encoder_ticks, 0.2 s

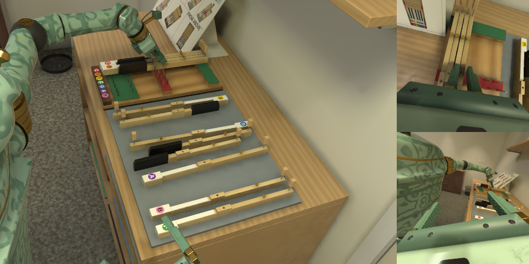R joints 58 35 -27 117 -73 87 -95, 395 -62 241, -41 91 -7, 83 41 38, 110. L joints 106 97 -93 70 -96 59 -31, 479 741 80, 59 15 -79, 25 -97 0, 18. Torso joints 185. Base. Camera 399 -382 814, 15 71 -69, 99 -12 10
2707,2451,1742,3384,1219,3036,972,110,3250,3147,994,2848,958,2722,1695,18,185,0,0,2048

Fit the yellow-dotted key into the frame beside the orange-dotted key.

2707,2451,1742,3384,1219,3036,972,110,3256,3144,1042,2853,898,2797,1742,24,185,0,0,2048
